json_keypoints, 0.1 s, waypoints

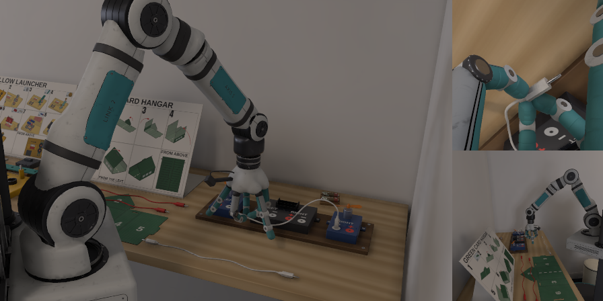R 506 198 54, 1 0 -100, 86 52 1, 7, tips 0 -12 132, 96 -32 142, 7 10 132, -6 8 132, -95 -30 143. Base. Camera 42 -788 617, 36 87 -33, 93 -37 3
{"arm": {"points": [505.0, 197.5, 174.4, 494.0, 190.6, 54.3, 517.4, 204.7, 54.4], "thumb": [0.0, -12.1, 132.0], "index": [96.0, -31.6, 142.5], "middle": [6.9, 10.2, 132.3], "ring": [-6.5, 8.3, 131.9], "little": [-94.7, -30.5, 143.4]}, "base": [0.0, 0.0, 0.000]}

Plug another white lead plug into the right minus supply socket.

{"arm": {"points": [506.7, 197.6, 182.1, 497.6, 194.9, 62.0, 516.9, 200.1, 62.1], "thumb": [0.0, -6.1, 127.0], "index": [100.2, -32.7, 139.9], "middle": [4.1, 5.3, 127.9], "ring": [-4.1, 4.5, 128.3], "little": [-99.0, -32.0, 140.1]}, "base": [0.0, -0.4, 0.000]}
